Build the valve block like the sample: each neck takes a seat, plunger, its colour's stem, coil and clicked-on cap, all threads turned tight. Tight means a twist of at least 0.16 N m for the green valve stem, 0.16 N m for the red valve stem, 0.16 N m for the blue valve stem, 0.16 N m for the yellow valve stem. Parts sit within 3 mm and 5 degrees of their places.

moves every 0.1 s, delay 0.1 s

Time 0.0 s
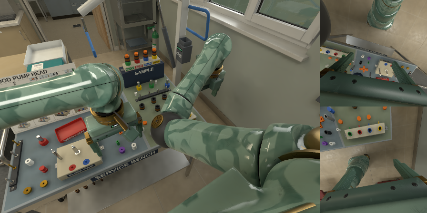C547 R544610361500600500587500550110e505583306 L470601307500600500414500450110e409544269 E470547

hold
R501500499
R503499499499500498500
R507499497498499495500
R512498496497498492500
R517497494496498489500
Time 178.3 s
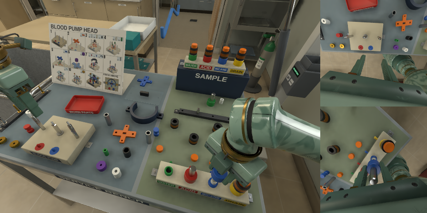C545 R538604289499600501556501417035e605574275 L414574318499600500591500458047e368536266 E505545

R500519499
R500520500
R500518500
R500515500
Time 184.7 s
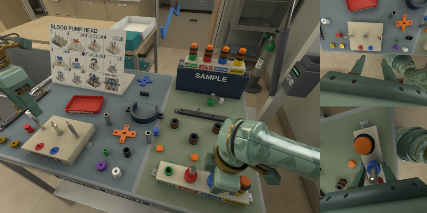C545 R538617289500600501484500401045e605581269 L414574318499600500591500458047e368536266 E505545

R500500500500470500500
R500500500500489500500
hold
R500500500501500500479
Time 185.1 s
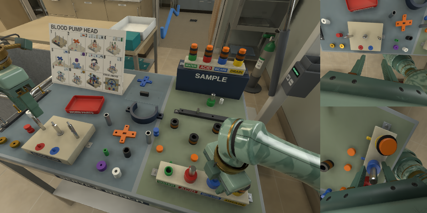C545 R538617289500600500531501405045e604584268 L414574318499600500591500458047e368536266 E505545

hold
hold
hold
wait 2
R500500499500523500500
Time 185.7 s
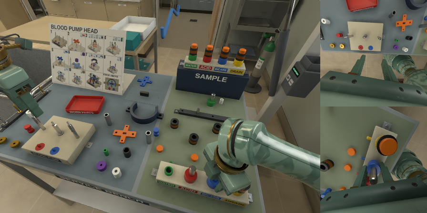C545 R538617289500600501531501405036e604585268 L414574318499600500591500458047e368536266 E505545

R500500499500545500500e504491506
R500500500500553501500
R500500500500554501500
R500500500500555500500
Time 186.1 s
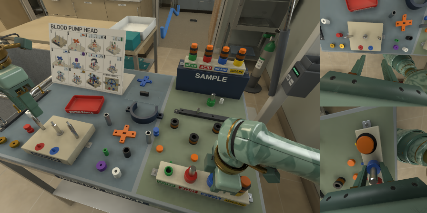C545 R538617289500600501470501405036e605581270 L414574318499600500591500458047e368536266 E505545

R500500500500555500500e504489505
R500500500500554501500
R500500500500554501500
R500500500500554501500e503491503
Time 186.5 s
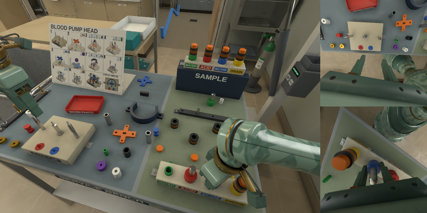C545 R538617289500600501410500456036e607576272 L414574318499600500591500458047e368536266 E505545

R500500500500554501500
R500500500500554501500
R500500500500555501500
R500500500500555501500e502493502
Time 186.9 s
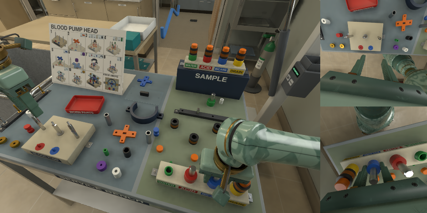C545 R538617289500600501406500534036e608571274 L414574318499600500591500458047e368536266 E505545

R500500500501554501500
R500500500501554501500
R500500500501554501500
R500500500501554501500e502494501
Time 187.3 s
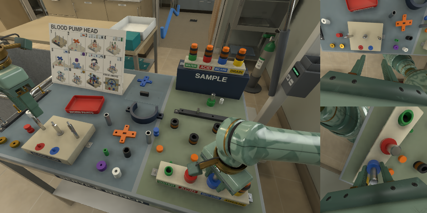C545 R538617289500600500460500592036e609567276 L414574318499600500591500458047e368536266 E505545

R500500500501554501500
R500500500501554501500
R500500500501555501500
R500500500501554501500e502494501
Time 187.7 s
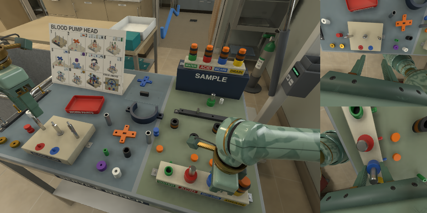C545 R538617289500600500538500592036e609563277 L414574318499600500591500458047e368536266 E505545

R501500500501554500500
R501500500501554500500
R501500500501554500500
R501500500501554500500e500495502
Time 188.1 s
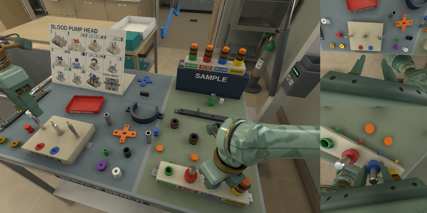C545 R538617289500600500593500536036e610560278 L414574318499600500591500458047e369536266 E505545

R501500500501550500510
R501500500501533500500
R500499500501511500500
R499499500500482500500
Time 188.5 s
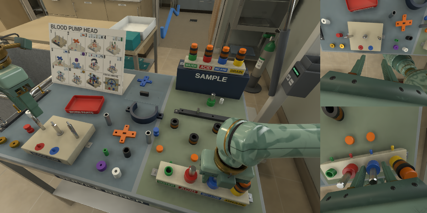C545 R538617289500600501598500478046e610557279 L414574318499600500591500458047e368536266 E505545

R499500499500458500500
R500500499500448500500
R501500499500446499500e500510496
R500499500500446499500
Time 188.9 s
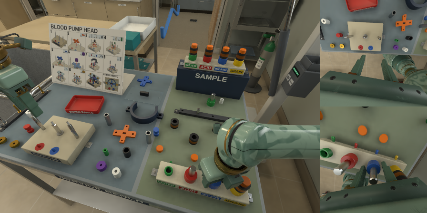C545 R538617289499600501593500536046e610559278 L414574318499600500591500458047e368536266 E505545

R500500500500446499500
R500500500500446499500
R500500499500446500500e500510496
R500499499500446500500
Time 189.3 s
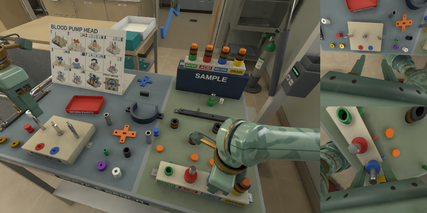C545 R538617289500600501539499592046e610562277 L414574318499600500591500458047e368536266 E505545

R500500499500446499500
R500500500500447499500e498510497
R500500500500447500500
R500500500500446500500
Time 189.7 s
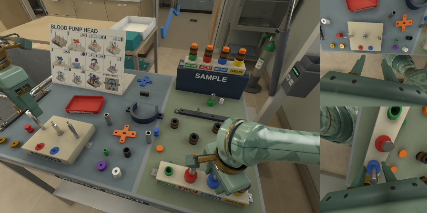C545 R538617289500600501461499592046e609566276 L414574318499600500591500458047e368536266 E505545

R500500500501446499500
R500500499501447499500e498510496
R500499499500446500500
R500499499500447500500
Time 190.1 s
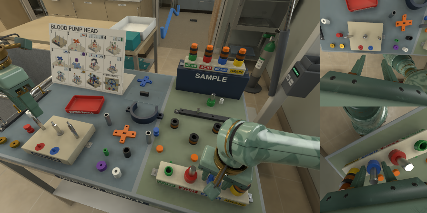C545 R538617288500600501407499536046e609570274 L414574318499600500591500458047e368536266 E505545

R500500500500447499500e497511496
R500500500500446499500
R500500500500446500500
R500500500500446500500e497512495
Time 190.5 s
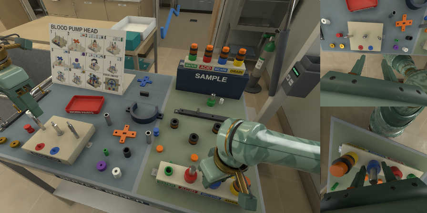C545 R538617289500600501409500458046e608575273 L414574318499600500591500458047e368536266 E505545

R500500499500446500500
R500500499500446499500
R500499500501447499500e495512495
R499499500500446500500
